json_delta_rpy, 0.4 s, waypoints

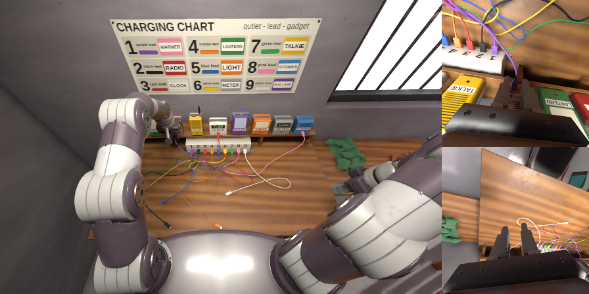R 296 -417 1027, 24 21 -95, -48 87 8, 26. L 599 221 965, 30 0 -95, -1 100 0, 24. Base. Head 0 52. Camera 18 -1 1621, 61 0 -79, 0 -100 0

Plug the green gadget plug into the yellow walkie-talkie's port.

{"right": {"position": {"x": -0.4, "y": -0.4, "z": 0.0}}, "left": {"position": {"x": -22.5, "y": 24.9, "z": 42.0}, "rotation": {"roll": 0.0, "pitch": -0.6, "yaw": 9.9}, "grip": 0.30}, "base": {"forward": 0.2, "left": 0.0, "turn_left": 0.0}}
